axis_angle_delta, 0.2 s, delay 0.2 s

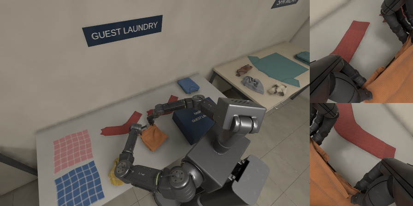R 529 -63 68, -34 11 -93, 92 23 -31, 1, tips 13 28 105, 18 41 105, 3 42 106, -10 38 102, -23 39 92. L 526 63 69, -34 -11 -93, -92 23 31, 1, tips 14 -29 105, 18 -43 106, 3 -42 106, -11 -38 102, -23 -40 92. Base. Camera 92 386 1116, 43 -47 -77, -69 -72 5

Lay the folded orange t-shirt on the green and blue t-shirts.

right position: -2.5 0.0 4.0; rotation: 0.69 0.66 0.28 0.3; gripper: 0.0; thumb: 0.7 4.6 -3.1; index: -0.4 -2.7 -1.7; middle: 0.2 -1.4 -0.9; ring: 0.0 0.0 0.0; little: 0.0 0.0 0.0
left position: -2.5 -0.1 4.1; rotation: -0.26 0.95 -0.16 0.3; gripper: 0.0; thumb: 0.6 -4.7 -3.2; index: -0.4 2.9 -1.7; middle: 0.2 1.5 -0.9; ring: 0.0 0.0 0.0
base: 0.0 0.0 0.0
